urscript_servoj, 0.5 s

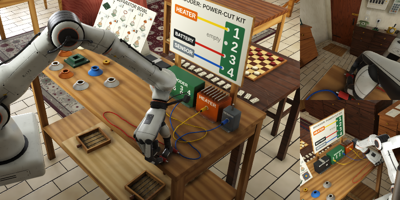R joints 1 44 90 -62 91 151, 595 -177 -3, 19 -36 -92, -89 -45 -1, 0, tips 24 52 153, 26 79 155, 9 62 95, -14 58 85, -30 58 77. Torso joints 506. Base. Camera 235 -1037 951, 27 76 -59, 94 -34 0
servoj([0.0137, 0.7627, 1.5726, -1.0880, 1.5902, 2.6412])
rq_move(255)
set_thumb([0.024, 0.052, 0.153])
set_index([0.026, 0.079, 0.155])
set_middle([0.009, 0.062, 0.095])
set_ring([-0.014, 0.058, 0.085])
set_little([-0.030, 0.058, 0.077])
set_torso([0.506])
set_base([0.000, 0.000, 0.0000])

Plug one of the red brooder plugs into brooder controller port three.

servoj([0.0087, 0.7272, 1.5750, -1.1050, 1.6321, 2.6053])
set_thumb([0.027, 0.067, 0.146])
set_index([0.029, 0.064, 0.147])
set_middle([0.009, 0.063, 0.088])
set_ring([-0.015, 0.059, 0.079])
set_little([-0.031, 0.060, 0.071])
set_base([0.000, 0.000, 0.0003])
